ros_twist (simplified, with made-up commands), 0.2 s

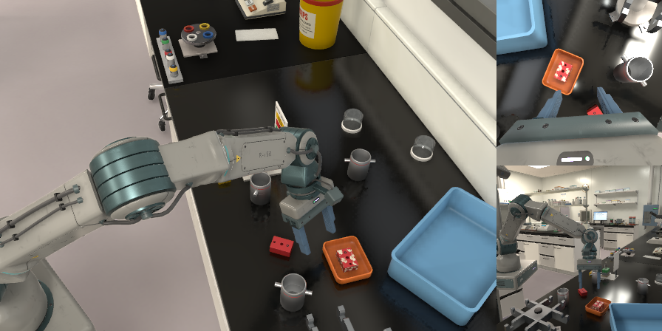R 612 -291 74, 2 -36 -93, -100 -1 -2, 68. Camera 95 -659 937, 46 52 -72, 74 -67 -1

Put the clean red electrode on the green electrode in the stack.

twist: {linear: {x: -0.071, y: 0.110, z: -0.013}, angular: {x: 0.39, y: -0.02, z: -1.74}}
gripper: {position: 0.068}
